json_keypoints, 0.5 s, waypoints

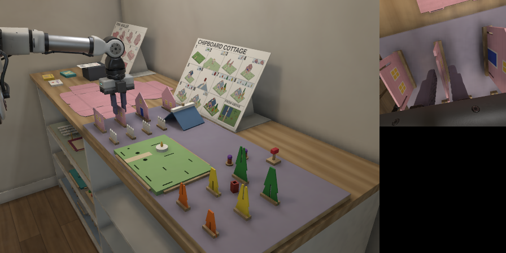R 652 341 71, 0 0 -100, 100 1 0, 22. Base. Camera 270 -667 481, 51 75 -42, 82 -57 -1
{"arm": {"points": [652.7, 341.6, 190.7, 631.4, 341.1, 70.8, 673.3, 341.5, 70.7]}, "base": [0.0, 0.0, 0.000]}

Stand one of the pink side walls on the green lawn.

{"arm": {"points": [652.7, 341.6, 193.7, 642.5, 341.2, 73.7, 662.5, 341.4, 73.6]}, "base": [0.1, -0.1, 0.000]}
